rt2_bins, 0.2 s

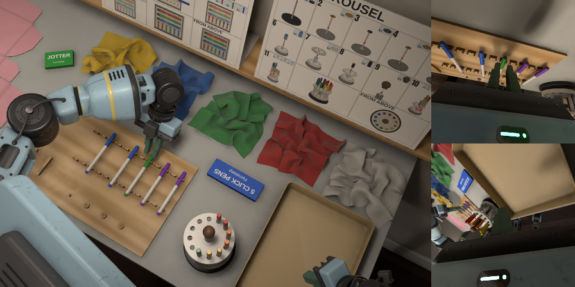R 625 -159 169, -10 51 -86, -11 -86 -50, 0. L 537 339 53, -47 -18 -86, 39 -92 -2, 14. Base. Camera 380 -150 1163, 25 33 -91, 80 -60 0

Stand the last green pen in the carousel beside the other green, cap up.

0 128 128 128 128 128 128 254 128 128 122 128 128 128 223 128 128 128
